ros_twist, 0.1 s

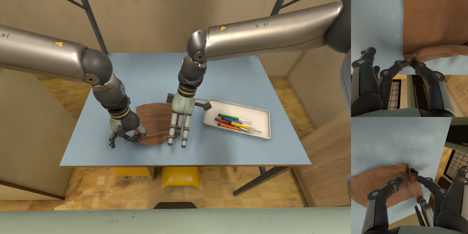R 443 -7 56, -31 21 -93, -95 2 32, 28, tips 0 -23 145, 23 101 131, 0 23 147, -23 101 131. L 399 150 45, -9 -8 -99, 1 -100 8, 0, tips 0 11 145, 23 -78 145, 0 -5 147, -23 -77 145. Base. Camera 128 0 574, 57 -1 -82, -1 -100 0

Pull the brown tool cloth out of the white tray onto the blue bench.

right_twist: {linear: {x: -0.039, y: -0.069, z: 0.045}, angular: {x: 0.00, y: -0.23, z: 0.00}}
right_gripper: {position: 0.028}
right_thumb: {thumb_x: 0.000, thumb_y: 0.000, thumb_z: 0.000}
right_index: {index_x: 0.000, index_y: 0.000, index_z: 0.000}
right_middle: {middle_x: 0.000, middle_y: 0.000, middle_z: 0.000}
right_ring: {ring_x: 0.000, ring_y: 0.000, ring_z: 0.000}
left_twist: {linear: {x: 0.000, y: 0.000, z: 0.000}, angular: {x: 0.00, y: 0.00, z: 0.00}}
left_gripper: {position: 0.000}
left_thumb: {thumb_x: 0.000, thumb_y: 0.000, thumb_z: 0.000}
left_index: {index_x: 0.000, index_y: 0.000, index_z: 0.000}
left_middle: {middle_x: 0.000, middle_y: 0.000, middle_z: 0.000}
left_ring: {ring_x: 0.000, ring_y: 0.000, ring_z: 0.000}
cmd_vel: {linear: {x: 0.000, y: 0.000}, angular: {z: 0.00}}
